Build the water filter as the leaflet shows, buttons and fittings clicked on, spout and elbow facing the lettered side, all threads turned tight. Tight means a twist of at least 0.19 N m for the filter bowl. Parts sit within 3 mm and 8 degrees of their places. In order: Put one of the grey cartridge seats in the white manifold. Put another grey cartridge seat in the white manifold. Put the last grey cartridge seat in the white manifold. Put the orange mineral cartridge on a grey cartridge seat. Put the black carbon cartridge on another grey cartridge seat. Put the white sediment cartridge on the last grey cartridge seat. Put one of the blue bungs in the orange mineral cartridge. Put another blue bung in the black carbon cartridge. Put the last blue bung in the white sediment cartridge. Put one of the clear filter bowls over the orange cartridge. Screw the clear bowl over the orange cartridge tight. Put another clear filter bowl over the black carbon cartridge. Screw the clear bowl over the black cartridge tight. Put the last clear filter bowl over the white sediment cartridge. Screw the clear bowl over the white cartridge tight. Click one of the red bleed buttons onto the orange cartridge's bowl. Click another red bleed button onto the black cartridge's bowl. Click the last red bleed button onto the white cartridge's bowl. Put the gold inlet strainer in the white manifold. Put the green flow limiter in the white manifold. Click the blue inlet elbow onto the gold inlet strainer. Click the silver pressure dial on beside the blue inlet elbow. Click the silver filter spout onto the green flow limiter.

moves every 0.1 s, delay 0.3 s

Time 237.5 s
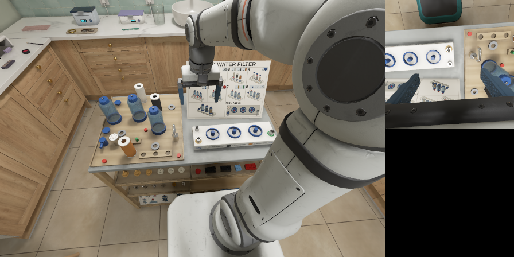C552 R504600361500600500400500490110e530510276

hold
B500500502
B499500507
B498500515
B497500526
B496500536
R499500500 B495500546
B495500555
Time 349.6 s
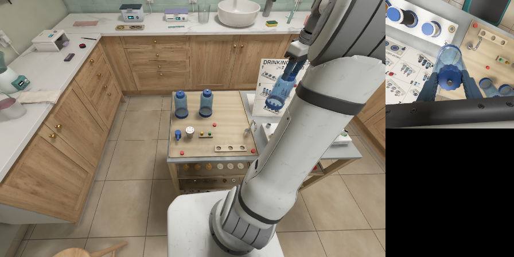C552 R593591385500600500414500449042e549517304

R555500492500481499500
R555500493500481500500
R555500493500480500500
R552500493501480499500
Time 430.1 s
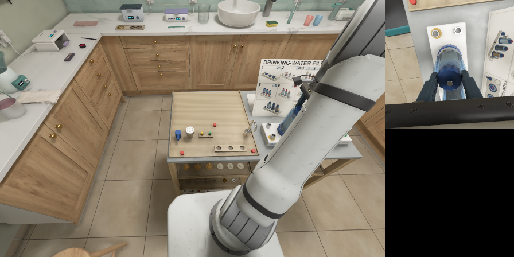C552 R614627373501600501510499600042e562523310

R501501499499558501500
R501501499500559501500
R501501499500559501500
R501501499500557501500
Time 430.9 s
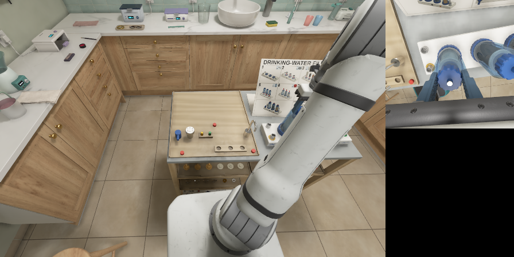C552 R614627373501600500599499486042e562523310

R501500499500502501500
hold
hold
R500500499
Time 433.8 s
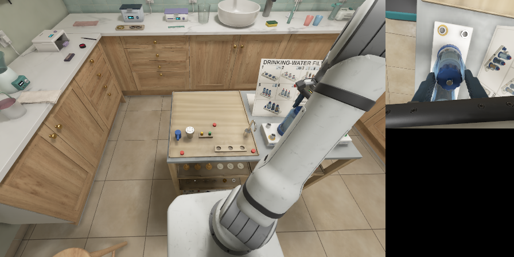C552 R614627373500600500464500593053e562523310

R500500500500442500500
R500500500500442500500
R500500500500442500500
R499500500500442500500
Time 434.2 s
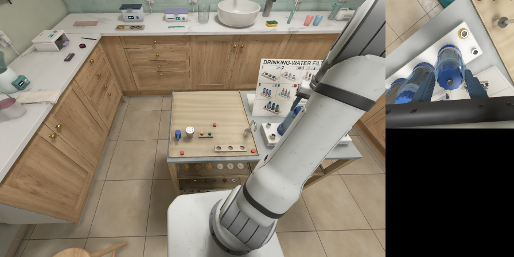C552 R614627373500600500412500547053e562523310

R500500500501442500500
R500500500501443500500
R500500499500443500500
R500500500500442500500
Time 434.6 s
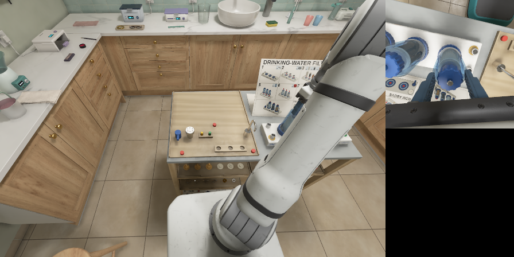C552 R614627373500600500409500459053e562523310

R500499500500442500500
R500499500501442500500
R500500500501443500500
R500500500500448500500
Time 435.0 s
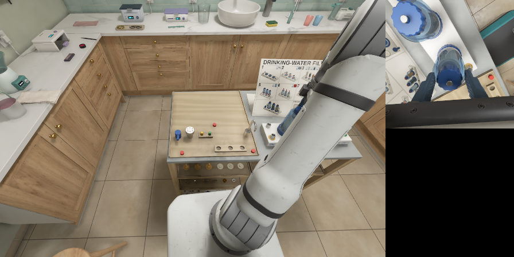C552 R614627373500600500457500410053e562523310

R500500500500456500500
R500500500500473500500
hold
R500500500500498500500
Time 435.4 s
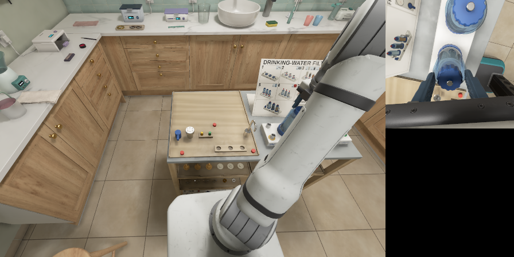C552 R614627373500600500543500410053e562523310

hold
hold
R500499499500501500481
hold
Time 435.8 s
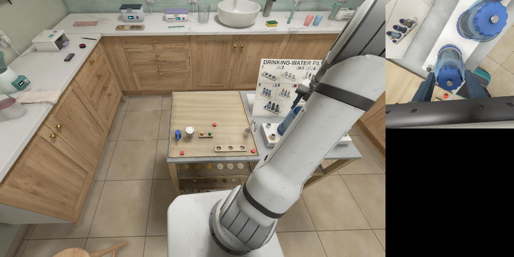C552 R614627373500600500563500423053e562523310

hold
R500500500
hold
hold
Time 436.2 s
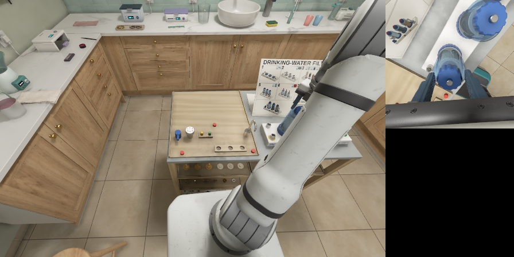C552 R614627373500600500563500422053e562523310

hold
hold
R500500500500509500500
R500500500500525500500
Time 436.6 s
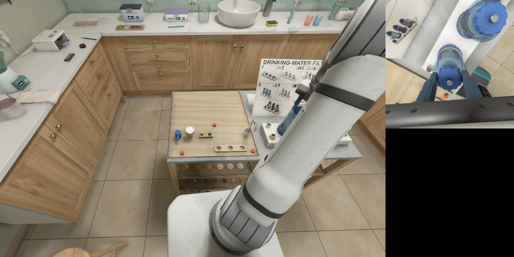C552 R614627373500600500563500422042e562523310

R500500500500541500500
R500500500500551500500
R500500500500555500500
R500500500500557500500
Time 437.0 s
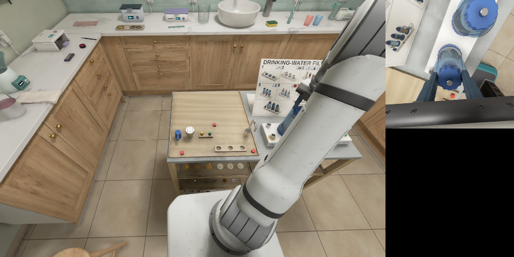C552 R614627373500600500544500410042e562523310

R500500500499558500500
R500500500499558500500
R500500500499558500500
R500500500499558500500
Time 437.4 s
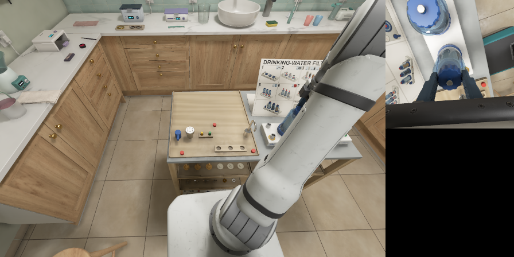C552 R614627373500600500469500405042e562523310

R500500500499558500500
R500500500499558501500
R500500500499558501500
R500500500499558501500
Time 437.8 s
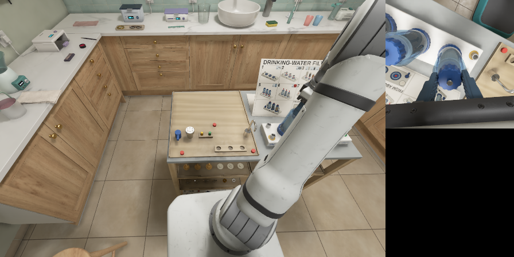C552 R614627373500600501414500448042e562523310

R500500500499558501500
R500500500500558501500
R500500500500557501500
R500500500500557501500
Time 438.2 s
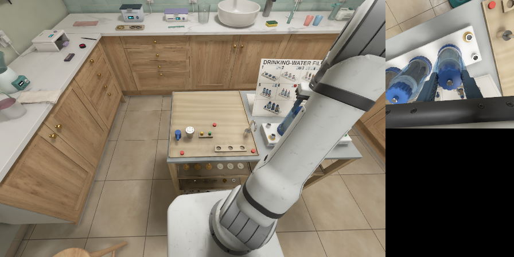C552 R614628373501600500407501536042e562523310

R500500500500558501500
R500500500500558501500
R500500500500558501500
R500500500500558501500
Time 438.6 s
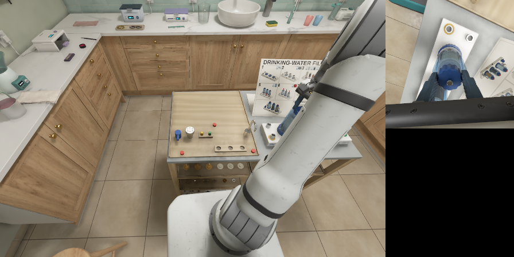C552 R614628373501600500461500592042e562523310

R500500500500558501500
R500500500501558501500
R500500500501558501500
R500500500500558500500
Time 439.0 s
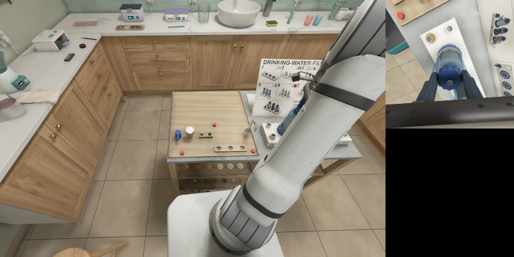C552 R614628373501600500531500595042e562523310

R500500500500558500500
R500500500500558500500
R500500500500555500500
R500500500500549500500
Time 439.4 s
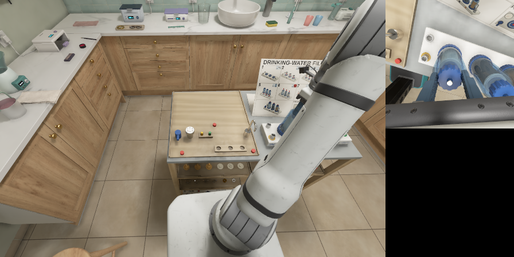C552 R614628373500600500594500534042e562523310

R500500500500536500500
R500500500500518500500
hold
hold
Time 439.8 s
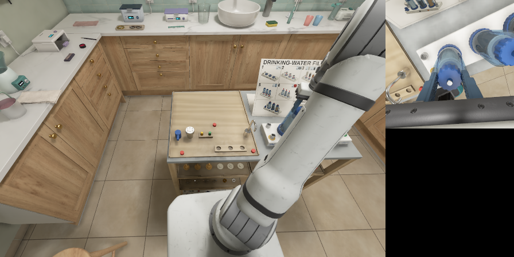C552 R614628373500600500593500463042e562523310

R500500500500500500511
hold
hold
hold
hold
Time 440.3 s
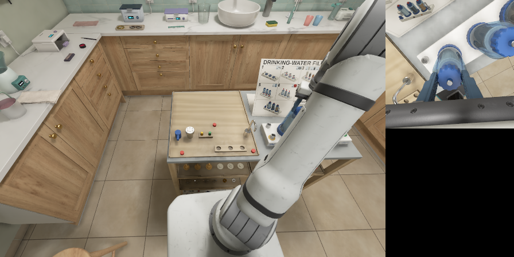C552 R614628373500600500589500455042e562523310

hold
R500500500500498500500
R500500500500484500500
R500500500500467500500
R500500500500454500500
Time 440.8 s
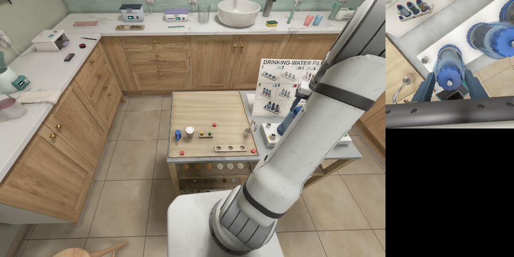C552 R614628373500600500589500455053e562523310

R500500500500447500500
R500500500500444500500
R500500500500444500500
R500499500501444500500
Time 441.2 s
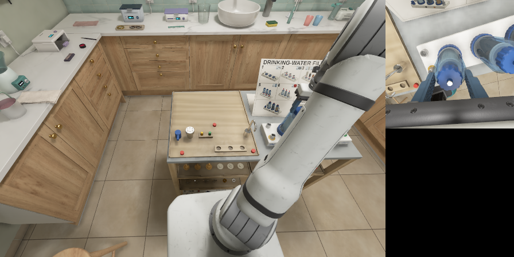C552 R614628373500600500600500492053e562523310

R500499500501444500500
R500499500500444500500
R500500500500443500500
R500500500500443500500
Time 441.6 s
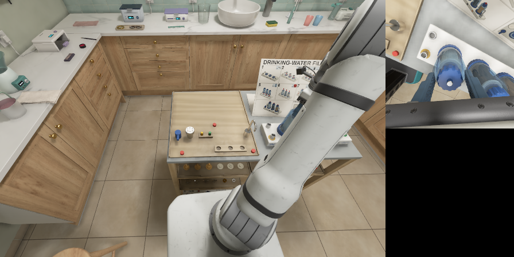C552 R614628373501600500577500564053e562523310

R500500499500444500500
R500500500500444500500
R500500500500444500500
R500500500500443500500
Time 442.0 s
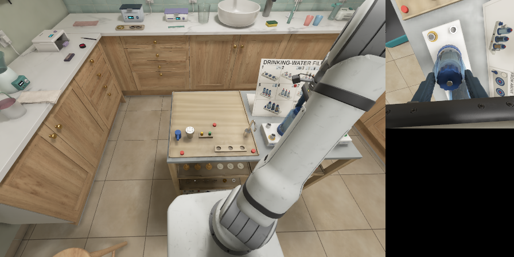C552 R614628373500600500518500598053e562523310

R500500500500443500500
R500500500500444500500
R500500500500444500500
R500499499500444500500
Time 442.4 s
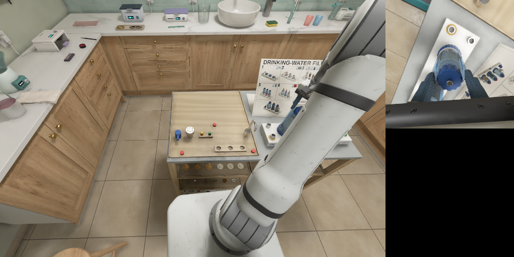C552 R614628373500600500435500576053e562523310

R500499500500444500500
R500500500500444500500
R500500500500443500500
R500500500501443500500
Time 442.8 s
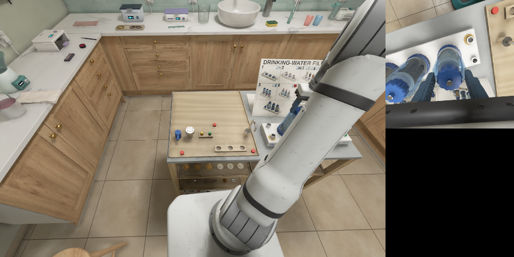C552 R614628373500600500400500507053e562523310

R500500500501444500500
R500500499500444500500
R500500500500443500500
R500500500500443500500
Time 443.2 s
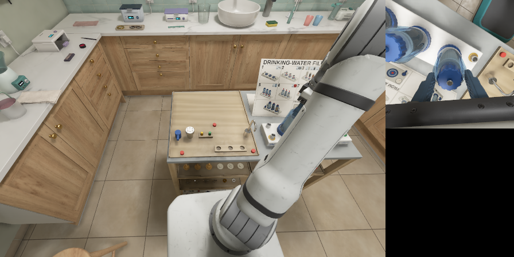C552 R614628373500600500425500434053e562523310

R500500500501445500500
R500500500501450500500
R500500500500456500500
R500500500500465500500
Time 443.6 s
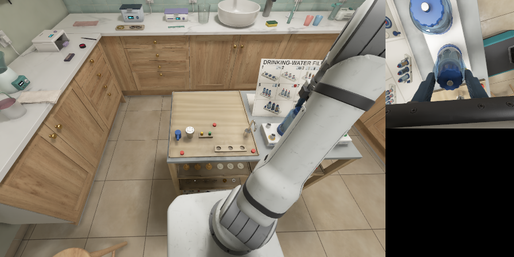C552 R614628373500600500484500401053e563523311

R500500500500475500500
R500499499500487500500
hold
hold
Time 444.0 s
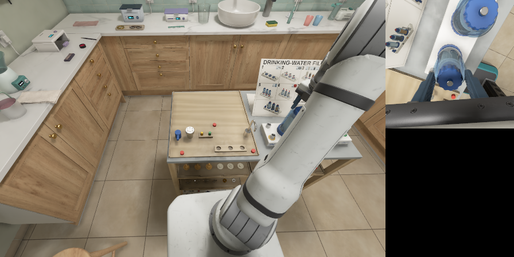C552 R614628373500600499554500416053e563523311

hold
R500500500501500500481
hold
hold
hold
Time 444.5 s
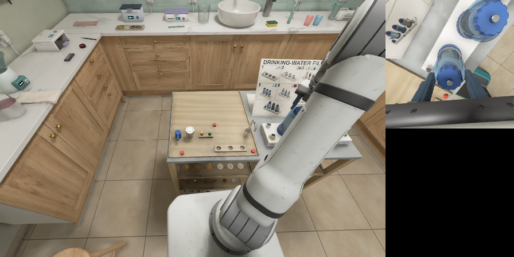C552 R614628373500600499563500422053e562523310

hold
hold
R501500500500509500500
R501500500499526500490
R501500500499541500500
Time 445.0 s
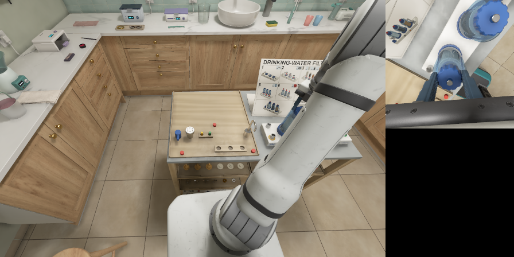C552 R614628373500600500563500422042e562523310

R501500500499551500500
R501500500499556500500
R501500500499558500500
R501500500499559500500
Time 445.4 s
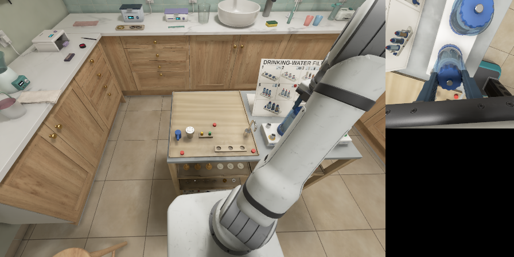C552 R614628373500600500536500407042e563523310

R501500500499559501500
R501500500499558501500
R500500500499558501500
R500500500499558501500
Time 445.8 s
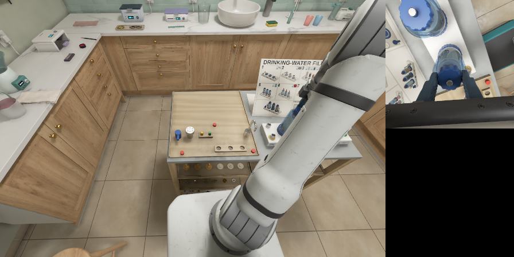C552 R614628373500600501469501405042e562523310

R500500500499558501500
R500500500500558501500
R500500500500558501500
R500500500500558501500
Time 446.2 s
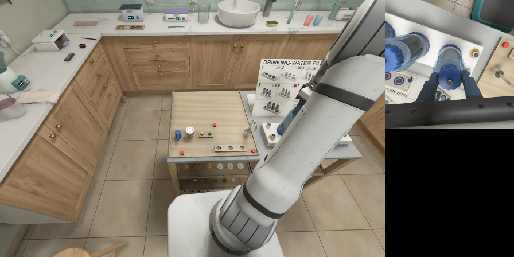C552 R614628373501600500410501457042e562523310

R500500500500558501500
R500500500500558501500
R500500500500558501500
R500500500501558501500
